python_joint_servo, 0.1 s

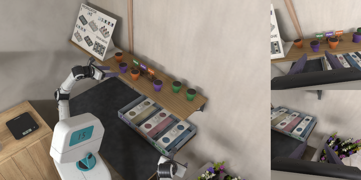R joints 140 70 -102 117 -78 73 28, 483 -251 1058, 65 27 -71, 38 -92 0, 77. L joints 140 61 -73 97 -102 100 37, 468 381 1281, 89 12 -44, 14 -99 1, 81. Torso joints 194. Base. Camera -77 -660 2153, 43 61 -66, 82 -57 -1
right.servo_j([2.450, 1.217, -1.781, 2.035, -1.370, 1.274, 0.491])
right.gripper.move(0.077)
left.servo_j([2.448, 1.062, -1.267, 1.687, -1.774, 1.749, 0.654])
left.gripper.move(0.081)
torso.move(0.194)
base.move(0.000, 0.000, 0.000)

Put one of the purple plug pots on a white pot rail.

right.servo_j([2.451, 1.214, -1.780, 2.030, -1.366, 1.276, 0.489])
left.servo_j([2.462, 1.021, -1.311, 1.604, -1.796, 1.706, 0.620])
torso.move(0.193)
